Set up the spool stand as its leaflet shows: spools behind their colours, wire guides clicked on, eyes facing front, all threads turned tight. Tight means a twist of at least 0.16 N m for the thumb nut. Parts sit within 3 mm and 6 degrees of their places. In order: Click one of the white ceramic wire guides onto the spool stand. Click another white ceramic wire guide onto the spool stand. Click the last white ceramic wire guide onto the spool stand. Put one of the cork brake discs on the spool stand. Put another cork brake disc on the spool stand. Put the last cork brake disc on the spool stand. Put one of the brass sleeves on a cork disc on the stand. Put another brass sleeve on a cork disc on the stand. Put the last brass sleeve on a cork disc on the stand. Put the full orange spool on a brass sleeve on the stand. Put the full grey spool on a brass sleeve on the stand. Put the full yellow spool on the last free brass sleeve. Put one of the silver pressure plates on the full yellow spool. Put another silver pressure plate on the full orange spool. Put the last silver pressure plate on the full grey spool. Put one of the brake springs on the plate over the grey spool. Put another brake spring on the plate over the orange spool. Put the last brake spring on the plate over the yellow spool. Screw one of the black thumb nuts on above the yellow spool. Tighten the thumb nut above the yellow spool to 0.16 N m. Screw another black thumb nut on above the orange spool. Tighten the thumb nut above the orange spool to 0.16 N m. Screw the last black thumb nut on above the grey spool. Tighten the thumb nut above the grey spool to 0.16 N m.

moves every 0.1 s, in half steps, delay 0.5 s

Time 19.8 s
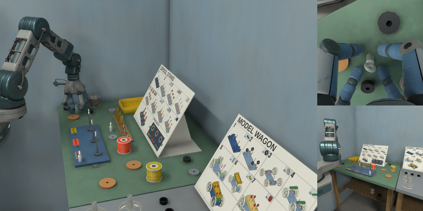C522 R391675670500600500577500564039t500472658i529500658m500529657r470500658e368562621

Rt500508496i491500494m500491494r509500495
R500496498t500512493i483500490m500483490r516500490
R501476494500498500500i484500491r515500491
R502454483500494500500t500509495i486500492m500485492r513500492
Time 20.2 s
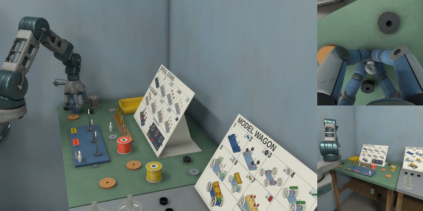C522 R391675671500600500577500564012t500485658i515500658m500516659r485500658e368562621

R509444451500484500500t500509495r513500493
R516446418500476500500t500510495i484500491m500484491r515500492
R520454395500470502500e500464397
R520462386500464502500t500512494i482500490m500482490r517500491
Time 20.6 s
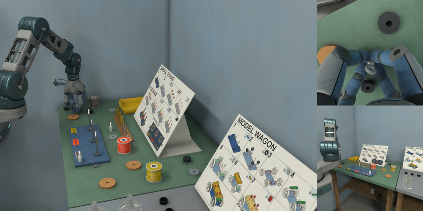C522 R391674670500600500576500564009t500487657i514500657m500515657r486500657e368562621

R521466382500460500500t500513493i480500488m500480488r519500489
R522468384500458500500t500514492i479500487m500479487r520500488
R522470384500456500500
R523476381498456500500
